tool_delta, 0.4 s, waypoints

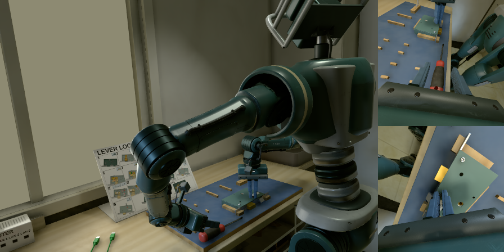R 222 494 1035, 0 100 0, -99 0 14, 7. L 33 473 820, 67 49 56, 64 0 -77, 50. Base. Camera 550, -1 19 98, 100 7 0

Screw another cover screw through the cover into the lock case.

R499501500500500576515 L500500500 B500500500
